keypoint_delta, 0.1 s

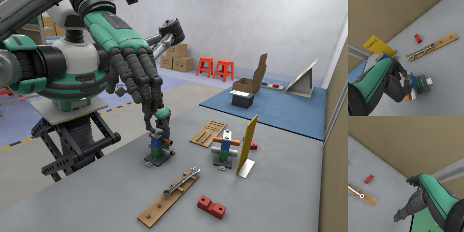R -69 122 349, 0 100 0, 82 0 -58, 96, tips 15 -12 123, 21 106 124, 4 106 125, -13 107 122, -28 104 102. L -41 371 641, 0 100 0, -90 0 43, 1, tips 17 -34 106, 18 -57 109, 7 -43 69, -9 -40 61, -21 -39 56. Base. Camera 483, 2 42 91, 100 -6 0

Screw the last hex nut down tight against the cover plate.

R500500500t500500500 L500500500510501504491501495t501494497i502508496m500500497r499499498l500499498 B500500500
